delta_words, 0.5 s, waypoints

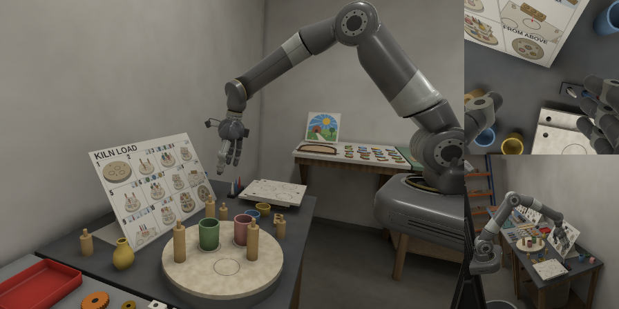R -22 277 954, -17 98 6, 23 -2 97, 99, tips 0 -62 176, 30 60 178, 0 60 178, -30 60 178. Base. Camera 441, 0 24 97, 100 -2 0

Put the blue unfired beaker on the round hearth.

R left 66 down 26 away 143 tipaway 1 ccw 11 tipleft 7 open 1t500500500i500500500m500501500r500500500 B500500500
